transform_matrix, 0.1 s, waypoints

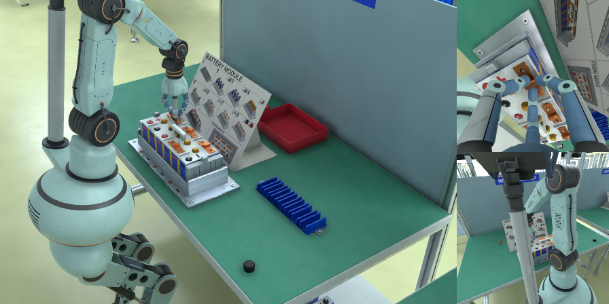R 288 81 143, -1 1 -100, 52 -85 -2, 12, tips 0 -14 146, 12 6 146, -12 7 146. Base. Camera -502 -1484 1153, 45 70 -56, 84 -54 0
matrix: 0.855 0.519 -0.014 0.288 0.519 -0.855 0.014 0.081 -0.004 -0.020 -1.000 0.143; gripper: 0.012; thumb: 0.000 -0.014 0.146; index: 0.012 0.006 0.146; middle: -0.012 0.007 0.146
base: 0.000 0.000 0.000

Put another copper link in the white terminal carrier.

matrix: 0.855 0.518 -0.013 0.288 0.519 -0.855 0.015 0.081 -0.003 -0.019 -1.000 0.143; gripper: 0.000; thumb: 0.000 -0.011 0.144; index: 0.010 0.005 0.145; middle: -0.008 0.003 0.144
